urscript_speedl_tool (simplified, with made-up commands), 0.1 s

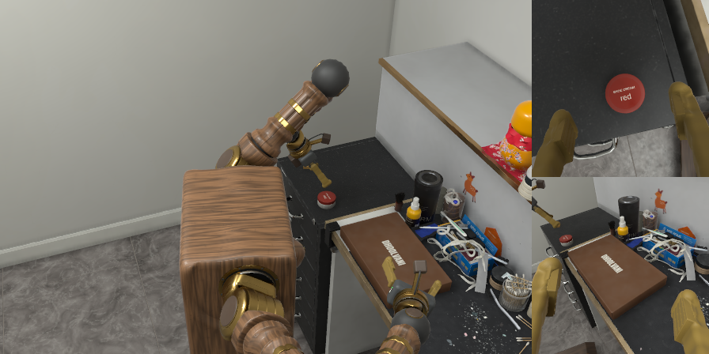R 298 991 907, 23 32 92, 89 32 -33, 100. L 144 1160 1491, 49 86 12, 33 -5 -94, 85. Camera 1286, -1 62 79, 100 2 0

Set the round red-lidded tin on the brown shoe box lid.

right: speedl(in_tool([0.000, 0.000, 0.000, 0.00, 0.00, 0.00]), a=5)
right: rq_move(0)
left: speedl(in_tool([-0.036, 0.020, 0.077, 0.28, -0.34, -0.38]), a=5)
left: rq_move(38)
